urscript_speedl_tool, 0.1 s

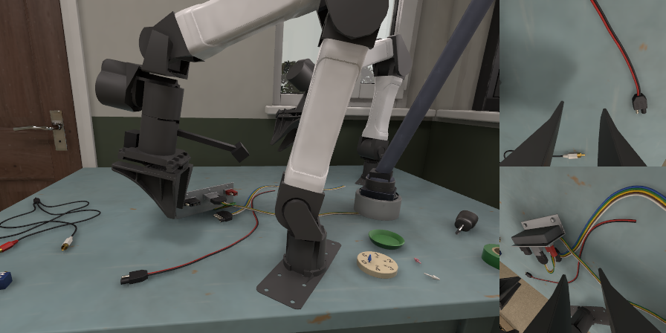R 78 125 739, -46 80 -38, 70 59 40, 31. L -121 182 426, -19 98 3, -10 1 -99, 37. Camera 262, 1 25 97, 100 -2 0

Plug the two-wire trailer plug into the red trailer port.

speedl(in_tool([0.000, 0.000, 0.000, 0.00, 0.00, 0.00]), a=5) # right
rq_move(151) # right
speedl(in_tool([-0.117, 0.214, 0.063, -0.20, -0.03, -1.25]), a=5) # left
rq_move(143) # left
